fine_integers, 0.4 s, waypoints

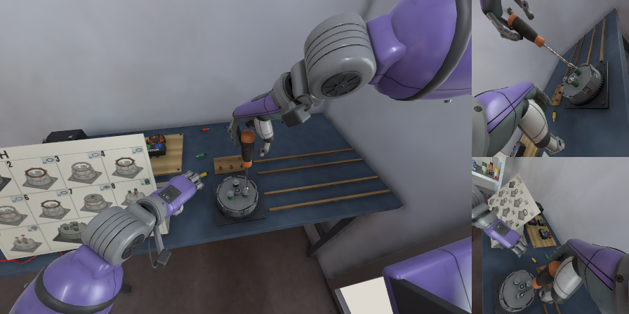R 397 -123 269, 1 -2 -100, 81 59 0, 43, tips 15 18 124, 23 76 125, 6 76 125, -10 40 66. L 408 47 95, 41 -3 -91, -59 75 -29, 70, tips 15 -4 125, 21 -89 125, 4 -89 125, -12 -90 122. Base. Camera 131 -20 540, 65 -17 -74, -25 -97 0
39732,-12250,26935,14187,27863,-168,4346,1538,1770,12382,2344,7603,12501,608,7629,12499,-979,3984,6582,40816,4744,9470,-9531,25694,-2456,6988,1504,-424,12457,2098,-8924,12542,410,-8900,12535,-1243,-9016,12159,0,0,0

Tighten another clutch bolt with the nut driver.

39830,-12320,26920,3859,31074,-150,4355,1546,1760,12383,2341,7608,12498,606,7634,12495,-978,3994,6541,40814,4761,9449,-9535,25691,-2449,7002,1523,-477,12482,2094,-8972,12526,410,-8991,12535,-1249,-9043,12157,8,-2,0
